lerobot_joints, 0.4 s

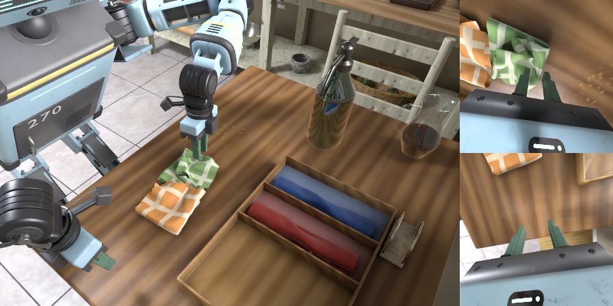R joints 138 51 -101 107 107 -75 -37, 509 -205 860, 0 26 -97, 100 2 0, 45. L joints 143 44 -114 123 -84 68 88, 438 164 801, 2 -10 -100, -21 97 -10, 26. Torso joints 288. Base. Camera 897 -307 1446, -43 56 -71, 80 60 0
{"right_j1.pos": 138.1, "right_j2.pos": 51.3, "right_j3.pos": -100.8, "right_j4.pos": 107.3, "right_j5.pos": 106.9, "right_j6.pos": -75.3, "right_j7.pos": -37.4, "right_grip.pos": 41, "left_j1.pos": 142.9, "left_j2.pos": 43.8, "left_j3.pos": -114.1, "left_j4.pos": 123.1, "left_j5.pos": -84.3, "left_j6.pos": 68.0, "left_j7.pos": 87.7, "left_grip.pos": 24, "t1.pos": 287.5, "forward.pos": 0.0, "left.pos": 0.0, "turn_left.pos": 0.0}

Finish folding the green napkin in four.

{"right_j1.pos": 138.2, "right_j2.pos": 51.3, "right_j3.pos": -100.8, "right_j4.pos": 107.3, "right_j5.pos": 107.0, "right_j6.pos": -75.4, "right_j7.pos": -37.3, "right_grip.pos": 41, "left_j1.pos": 145.8, "left_j2.pos": 39.9, "left_j3.pos": -110.4, "left_j4.pos": 118.3, "left_j5.pos": -77.9, "left_j6.pos": 71.3, "left_j7.pos": 86.1, "left_grip.pos": 27, "t1.pos": 287.1, "forward.pos": 0.0, "left.pos": 0.0, "turn_left.pos": 0.0}
